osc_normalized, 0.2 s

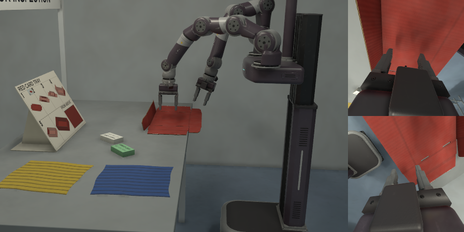R 367 -104 77, 31 0 -95, 92 -25 30, 50. L 527 14 63, 1 0 -100, -100 -6 -1, 70. Base. Camera 266 2083 580, 11 -96 -26, -99 -11 1

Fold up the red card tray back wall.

[-0.051, 0.033, -0.027, -0.046, -0.022, 0.160, -0.07, 0.012, -0.034, -0.084, 0.000, 0.000, 0.000, -0.50, 0.000, 0.000, 0.000]
